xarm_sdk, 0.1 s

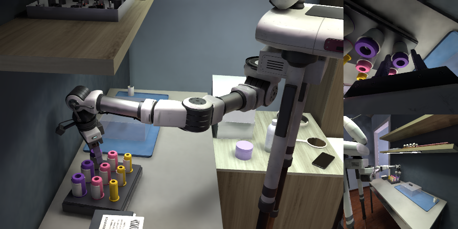R 661 437 872, -9 -14 -99, 85 -52 -1, 53. Base. Camera -20 1201 1555, 41 -79 -46, -88 -47 3
arm.set_servo_cartesian([661.5, 436.9, 871.5, -179.7, 9.7, 58.7])
arm.set_gripper_position(413)
base.move(0.0, 0.0, 0.0)

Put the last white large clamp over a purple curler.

arm.set_servo_cartesian([661.5, 436.9, 867.5, -179.8, 9.6, 58.7])
arm.set_gripper_position(455)
base.move(-0.1, 0.2, 0.0)
